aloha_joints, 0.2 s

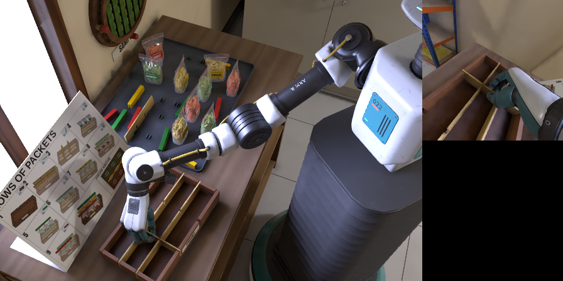R joints 53 4 41 40 -77 -45, 628 -150 852, -17 21 -96, 72 69 2, 0, tips 18 44 123, 22 59 124, 4 55 120, -10 40 67, -22 39 60. Torso joints 381. Base. Camera 721 389 2044, -27 -51 -82, -89 46 0
[0.917, 0.070, 0.717, 0.702, -1.337, -0.792, 0.00, 0.018, 0.044, 0.123, 0.022, 0.059, 0.124, 0.004, 0.055, 0.120, -0.010, 0.040, 0.067, -0.022, 0.039, 0.060, 0.381, 0.000, 0.000, 0.000]

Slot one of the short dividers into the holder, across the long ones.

[0.922, 0.070, 0.690, 0.704, -1.319, -0.808, 0.00, 0.018, 0.063, 0.113, 0.021, 0.050, 0.121, 0.005, 0.048, 0.116, -0.010, 0.040, 0.067, -0.021, 0.039, 0.059, 0.381, 0.000, 0.000, 0.000]
